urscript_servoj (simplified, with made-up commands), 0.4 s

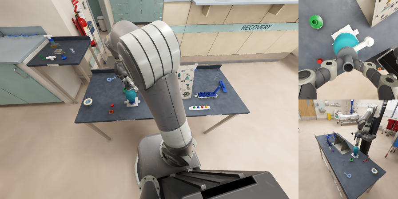R joints -45 20 -28 98 -14 80 124, 539 187 252, -4 -4 -100, -67 -74 6, 16, tips 0 -21 175, 30 96 176, 0 18 177, -30 94 176. Torso joints 684. Base. Camera 10 142 781, 55 -12 -82, -21 -98 0
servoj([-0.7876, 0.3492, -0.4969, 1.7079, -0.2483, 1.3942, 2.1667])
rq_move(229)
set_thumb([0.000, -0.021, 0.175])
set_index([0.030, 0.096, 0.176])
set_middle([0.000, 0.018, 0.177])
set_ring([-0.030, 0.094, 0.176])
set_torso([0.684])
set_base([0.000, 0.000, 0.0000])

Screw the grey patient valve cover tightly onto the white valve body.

servoj([-0.7907, 0.3454, -0.4961, 1.7112, -0.2493, 1.3954, 2.1693])
rq_move(253)
set_thumb([0.000, -0.010, 0.170])
set_middle([0.000, -0.002, 0.170])
set_ring([-0.030, 0.094, 0.177])
set_base([0.000, 0.000, 0.0005])
